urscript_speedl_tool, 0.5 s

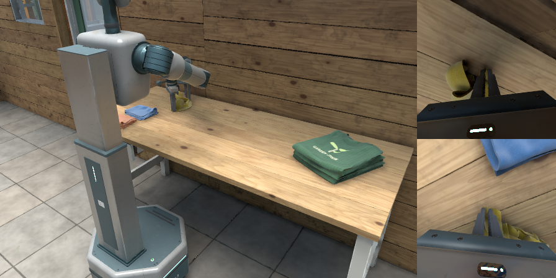R -251 832 1984, 0 100 0, -37 0 93, 10. L -167 832 2157, 0 100 0, 100 0 -4, 8. Base. Camera 1648, -1 47 88, 100 3 0

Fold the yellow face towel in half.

speedl(in_tool([0.000, 0.010, 0.000, 0.00, 0.00, 0.01]), a=5) # right
rq_move(242) # right
speedl(in_tool([-0.002, -0.007, 0.000, 0.00, 0.00, 0.00]), a=5) # left
rq_move(245) # left
set_base([0.000, 0.000, 0.000])
